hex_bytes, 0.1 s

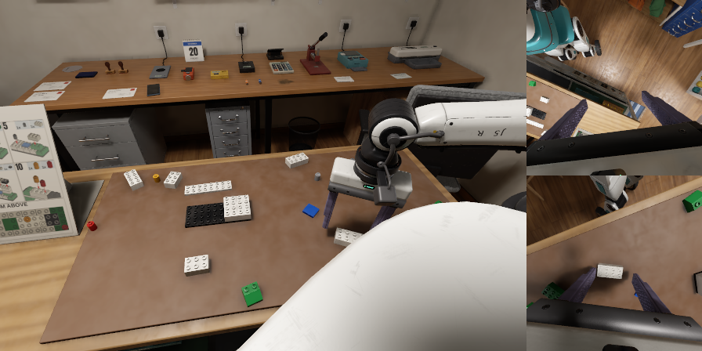R 186 454 320, -1 100 1, -94 -1 34, 86. L -454 97 -147, 0 100 0, -73 0 -68, 128. Base. Head -43 43. Camera 1372, 0 68 73, 100 0 0

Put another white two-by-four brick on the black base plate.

8057ED80A800800800544800800800800800800000800800800800800
